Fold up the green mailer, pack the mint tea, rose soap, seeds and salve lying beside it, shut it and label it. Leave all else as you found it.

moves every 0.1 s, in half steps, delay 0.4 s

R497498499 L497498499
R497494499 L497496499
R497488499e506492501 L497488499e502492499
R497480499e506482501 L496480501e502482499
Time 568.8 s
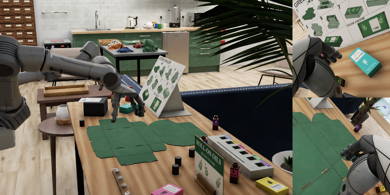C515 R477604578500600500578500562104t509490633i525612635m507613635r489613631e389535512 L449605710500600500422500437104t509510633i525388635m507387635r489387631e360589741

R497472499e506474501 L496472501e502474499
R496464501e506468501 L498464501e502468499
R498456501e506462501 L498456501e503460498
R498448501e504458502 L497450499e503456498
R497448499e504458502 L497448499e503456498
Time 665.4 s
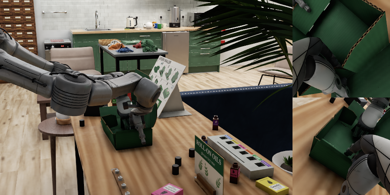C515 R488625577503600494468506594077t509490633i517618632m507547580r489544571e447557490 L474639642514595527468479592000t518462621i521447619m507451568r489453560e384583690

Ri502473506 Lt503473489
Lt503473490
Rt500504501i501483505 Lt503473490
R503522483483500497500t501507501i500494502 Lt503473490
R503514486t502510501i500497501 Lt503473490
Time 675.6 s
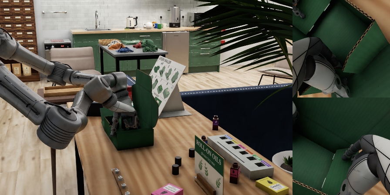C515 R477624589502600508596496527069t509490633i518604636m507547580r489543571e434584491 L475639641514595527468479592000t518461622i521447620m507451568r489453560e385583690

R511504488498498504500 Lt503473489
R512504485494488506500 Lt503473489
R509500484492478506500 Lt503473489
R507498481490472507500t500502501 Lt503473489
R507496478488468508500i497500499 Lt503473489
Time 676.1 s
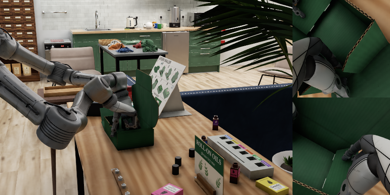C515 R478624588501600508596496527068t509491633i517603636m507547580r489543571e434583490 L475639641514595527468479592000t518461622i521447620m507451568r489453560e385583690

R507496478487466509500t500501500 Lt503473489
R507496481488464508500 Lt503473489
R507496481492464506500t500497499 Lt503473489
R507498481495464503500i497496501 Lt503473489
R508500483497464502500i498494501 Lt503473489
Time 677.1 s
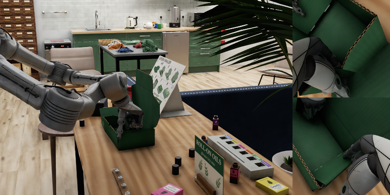C515 R481622580494599492564510576071t509491633i516608635m507547580r489543571e440564480 L475639641514595527468479592000t518461622i521447620m507451568r489453560e385583690

R511504488501464502500 Lt503473489
R511504488503464501500 Lt503473489
R512504489503462501500i501490502 Lt503473489
R512506489503462501500 Lt503473489
R512506492504462499500 Lt503473489
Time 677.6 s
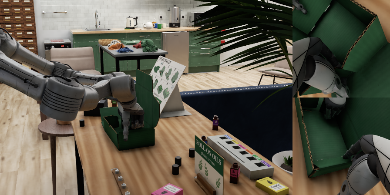C515 R483622576497599490534510594072t509490633i515607635m507547580r489543571e442556478 L475639641514595527468479592000t518461622i521447620m507451568r489453560e385583690

R513506494504462499500 Lt503473489
R514506496504464502500 Lt503473489
R515506497504464502500i502490502 Lt503473489
R516506499506462501500 Lt503473489
R513506498506464501500 Lt503473489
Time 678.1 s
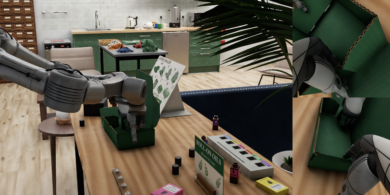C515 R486623575501600494499506600072t509490633i515608635m507547580r489543571e444553481 L475639641514595527468479592000t518461622i521447620m507451568r489453560e385583690

R509504499504478502500 Lt503473489
Ri503490502 Lt503473489
R501502497 Lt503473489
R499502496497498499500 Lt503473489
Lt503473489
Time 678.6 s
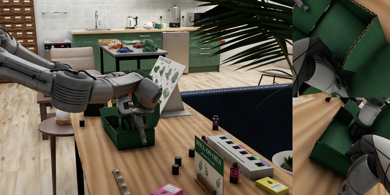C515 R490624575500600501468500595071t509490633i515607635m507547580r489543571e446556488 L475639641514595527468479592000t518461622i521447620m507451568r489453560e385583690

Lt503473489
Lt503473489
R501504497 Lt503473489
R502508499496498498500 Lt503473489
R503514501496496498500 Lt503473489
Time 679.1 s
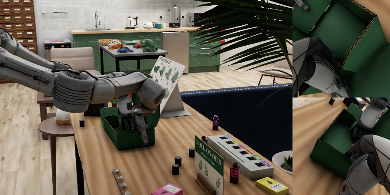C515 R490624575500600500467500594071t509490633i516607635m507547580r489543571e446556488 L475639641514595527468479592000t518461622i521447620m507451568r489453560e385583690

R506516501494496499500 Lt503473489
R504516502491498497500 Lt503473489
R502516503480498492500 Lt503473489
R501516504471500488500i500491502 Lt503473489
R497516507466500489500 Lt503473488
R497518507467500491500i499491502 Lt503473488
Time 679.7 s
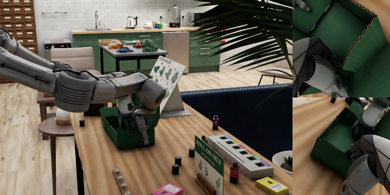C515 R491625576501600497465503594071t509490633i518607635m506547580r489543571e447556490 L475639641514595527468479592000t518461622i521447620m507451568r489453561e385583690

R499520503478500496500m500501503 Lt503473488
R501522497487500499500m500502504 Lt503473489
Ri499494501 Lt503473489
Lt503473489
Rm500503505 Lt503473489
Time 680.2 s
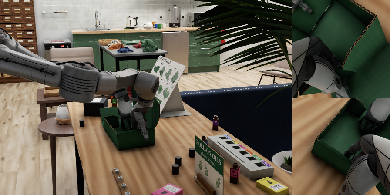C515 R491624577510597477466525591068t509490633i518603636m507545577r489543571e450551497 L475639641514595527468479592000t518461622i521447620m507451568r489453560e385583690

R501520494t500503501i498494502m500504506e504496509 Lt503473489
R501514494493500500500t501506501i499500500m500503504 Lt503473489
R501506497490500499500t501509500i499503499m500502503 Lt503473489
R500500500489500498500t502510500i500503499 Lt503473489
R499496503t502510500 Lt503473489
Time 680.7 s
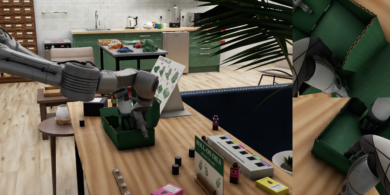C515 R490624577510597477466525591068t509490633i517603637m507545578r489543571e451550497 L475639641514595527468479592000t518461622i521447620m507451568r489453561e385583690

R498494501494500499500t500502501i500493502m499500500 Lt503473489
R500492500t499501501i500490502m500500498r500501498 Lt503473489
R500496500t499503500i500487501m500500497r500501497 Lt503473489
Rt500505500m500500497 Lt503473489
Rt499503500i500490501r500500498 Lt503473489
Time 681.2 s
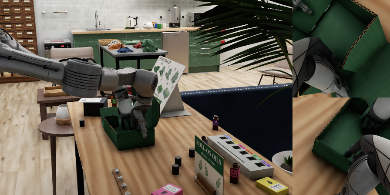C515 R490623577511595472466530589058t511504634i516609635m507547580r489543571e451548498 L475639641514595527468479592000t518461622i521447620m507451568r489453560e385583690

R501502497t499501500 Lt503473489
Rt499500500m500500499 Lt503473489
R502502496t499501500 Lt503473489
R502504496t499500500 Lt503473489
R501506497t499500500 Lt503473489
Rt499500500 Lt503473489
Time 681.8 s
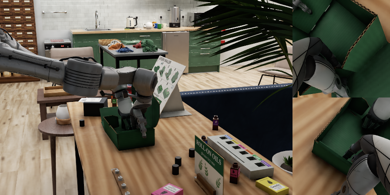C515 R490623578511595472466530589053t511507635i516604635m507547576r489544568e451548498 L475639641514595527468479592000t518461622i521447620m507451568r489453560e385583690

R502504496t499500500 Lt503473489
Rt499501500 Lt503473489
Rt499501500 Lt503473489
Rt499500500 Lt503473489
Rt499500499 Lt503473489
Rt499500499 Lt503473489
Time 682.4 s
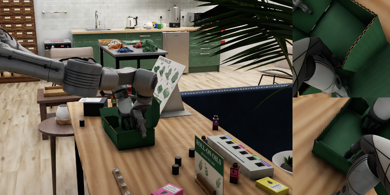C515 R490623578511595472466530589052t511507635i516604635m507547576r489544568e451549498 L475639641514595527468479592000t518461622i521447620m507451568r489453560e385583690

R502504496497500499500t499500500 Lt503473489
Rt499500500 Lt503473489
Rt499500500 Lt503473489
Rt499500500 Lt503473489
Rt499500500 Lt503473489
Rt499500500 Lt503473489
Rt499501500 Lt503473489
R501508497497500499500t499501500 Lt503473489
R501514497493500497500t499500500 Lt503473489
R501516497491500497500t499500500 Lt503473489
R502518496491500497500t499500500 Lt503473489
R501522494492500498500t499500500 Lt503473489
R503524493492500498500t499500500 Lt503473488
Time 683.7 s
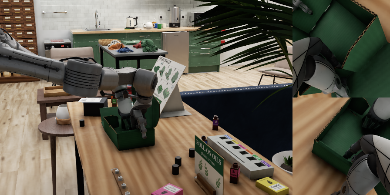C515 R490624578511595471466531589052t511507635i516603635m507547576r489544568e452549499 L475639641514595527468479592000t518461622i521447620m507451568r489453560e385583690

R502528492492500498500t499500500 L499518503t503473488
R503532491490500499500t499501500 L504518502t503473488
R502532489t499501500 L506518501t503473489
Rt499502499i500494500 Lt503473489
Rt499502499 Lt503473489
